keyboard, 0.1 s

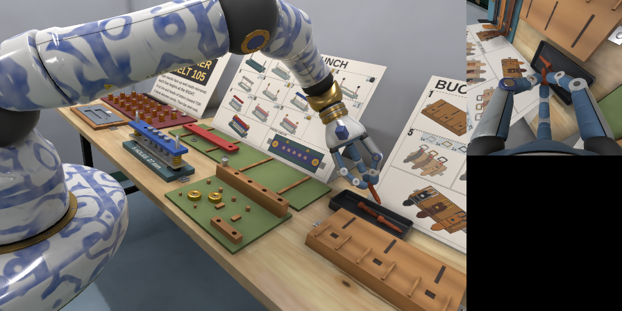R 325 299 547, 49 71 -50, -46 70 55, 10, tips 0 -12 146, 11 6 147, -13 7 147. Base. Camera 386, 4 44 90, 99 -10 0

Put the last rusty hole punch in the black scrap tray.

> x10
